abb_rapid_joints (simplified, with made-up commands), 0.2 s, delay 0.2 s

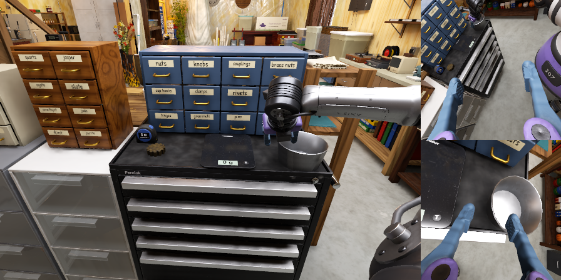R joints 23 100 -22 121 -122 87 75, 403 -583 1066, 29 -58 -76, -75 -63 20, 56. L joints 82 25 -32 106 -69 89 -15, 380 40 1309, -7 -82 -57, -98 16 -11, 100. Torso joints 253. Camera 108 -60 1370, 66 -58 -48, -66 -75 0
T_ROB_R: MoveAbsJ [23.0,99.9,-22.4,120.7,-122.5,87.0,74.7], v10, fine, tool0;
T_ROB_R: g_MoveTo 55.9;
T_ROB_L: MoveAbsJ [82.3,25.4,-32.3,106.4,-69.0,89.4,-14.8], v10, fine, tool0;
T_ROB_L: g_MoveTo 100.0;
Set_torso [253.3];

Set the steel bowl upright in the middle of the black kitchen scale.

T_ROB_R: MoveAbsJ [21.2,98.4,-25.2,116.3,-125.7,82.1,73.6], v200, fine, tool0;
